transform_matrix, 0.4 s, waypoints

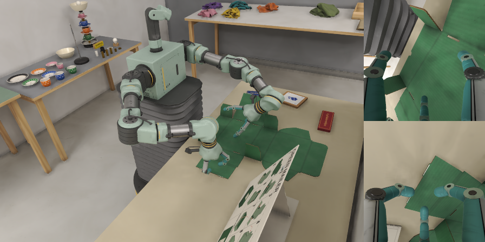R 494 -291 30, -1 17 -99, -1 99 17, 44, tips 0 -30 132, 26 15 132, -26 15 132. L 469 10 64, -71 -1 -71, 35 87 -35, 142, tips 0 82 147, 71 -41 147, -71 -41 147. Base. Camera 904 -1035 878, -49 66 -58, 84 54 -8
right matrix: -1.000 -0.009 -0.007 0.494 -0.010 0.985 0.172 -0.291 0.006 0.172 -0.985 0.030; gripper: 0.044; thumb: 0.000 -0.030 0.132; index: 0.026 0.015 0.132; middle: -0.026 0.015 0.132
left matrix: -0.617 0.345 -0.707 0.469 0.494 0.869 -0.007 0.010 0.612 -0.354 -0.707 0.064; gripper: 0.142; thumb: 0.000 0.082 0.147; index: 0.071 -0.041 0.147; middle: -0.071 -0.041 0.147
base: 0.000 0.000 0.000

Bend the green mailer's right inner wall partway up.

right matrix: -1.000 -0.008 -0.007 0.494 -0.009 0.985 0.172 -0.291 0.006 0.172 -0.985 0.030; index: 0.026 0.015 0.133; middle: -0.026 0.015 0.133
left matrix: -0.618 0.345 -0.706 0.467 0.494 0.869 -0.007 0.011 0.612 -0.354 -0.708 0.064; thumb: 0.000 0.081 0.147; index: 0.070 -0.040 0.147; middle: -0.070 -0.041 0.147
